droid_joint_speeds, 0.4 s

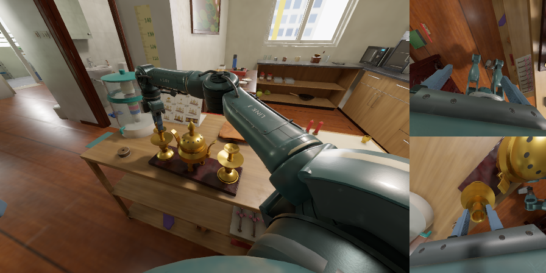R joints 101 15 -106 38 -73 90 113, 635 -201 203, 0 0 -100, -100 2 0, 37. L joints 108 43 -65 118 -58 114 -95, 314 160 355, 0 0 -100, 0 -100 0, 110. Torso joints 334. Base. Head -37 36. Camera 99 -53 517, 65 -49 -59, -60 -80 0

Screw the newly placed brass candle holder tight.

[-0.01, 0.01, 0.05, 0.01, -0.05, 0.02, -1.69, 0.60, 0.00, 0.00, 0.00, 0.01, 0.00, 0.00, 0.00, 0.00, 0.002, 0.000, 0.000, 0.000, 0.00, 0.00]
